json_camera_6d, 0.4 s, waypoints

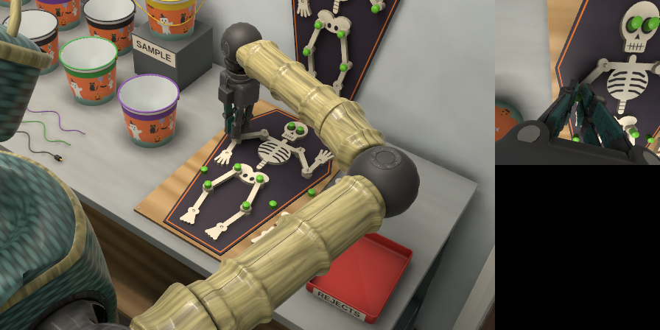R -24 -91 1516, -5 71 70, 65 55 -52, 10. Camera 1057, 5 -71 -70
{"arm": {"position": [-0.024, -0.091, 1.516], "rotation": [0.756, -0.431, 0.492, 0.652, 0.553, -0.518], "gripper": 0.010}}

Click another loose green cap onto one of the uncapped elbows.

{"arm": {"position": [-0.024, -0.086, 1.521], "rotation": [0.762, -0.426, 0.488, 0.646, 0.557, -0.522], "gripper": 0.000}}
